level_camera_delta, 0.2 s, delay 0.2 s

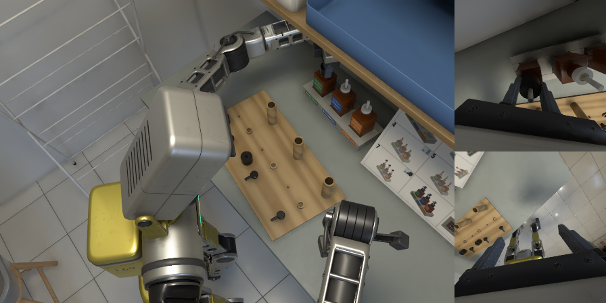R 113 840 201, 0 100 0, 12 0 -99, 110. L 177 1066 847, 0 100 0, 9 0 -100, 37. Base. Camera 2049, -11 88 47, 99 13 0

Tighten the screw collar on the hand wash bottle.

R500500501 L500504501500611500486
